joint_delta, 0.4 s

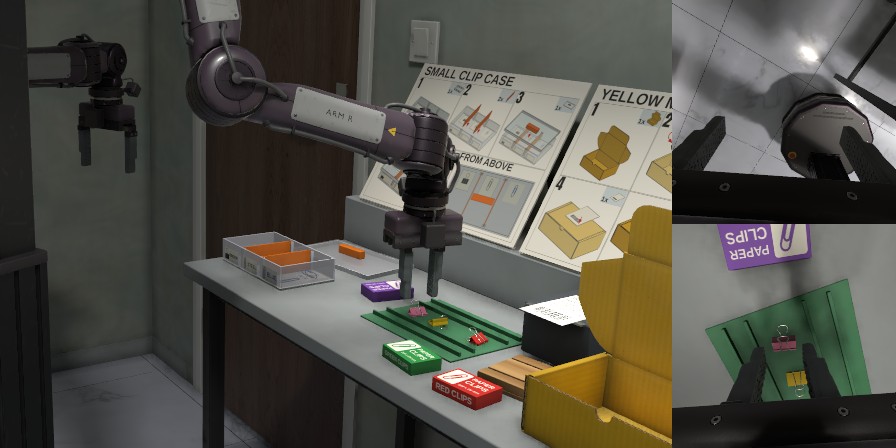R joints -9 14 39 76 -55 -69 -35, 310 -483 845, 0 1 -100, 76 -64 0, 34. L joints -3 -1 9 96 -1 -93 -8, 432 278 932, 0 0 -100, 0 -100 0, 110. Torso joints 945. Base. Camera -912 -1031 1274, 84 48 -24, 50 -86 4

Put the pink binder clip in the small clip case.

R495507494500505508494500 B500500500
